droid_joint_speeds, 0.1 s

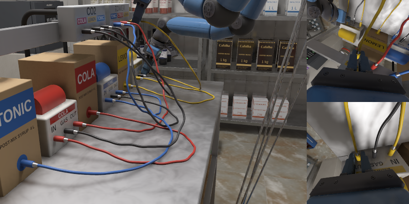R joints 20 15 78 8 -70 -21, 593 -367 49, 41 0 -91, 0 100 0, 21. L joints -40 33 90 -2 -91 43, 571 -182 286, 42 -31 -85, 1 94 -34, 12. Torso joints 753. Base. Camera 209 966 364, 24 -92 -31, -97 -25 0

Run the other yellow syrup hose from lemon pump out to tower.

[0.01, 0.00, -0.01, 0.01, 0.00, -0.01, 0.78, 0.05, 0.08, -0.18, 0.02, 0.10, -0.04, 1.00, 0.000, 0.000, 0.000, 0.00]
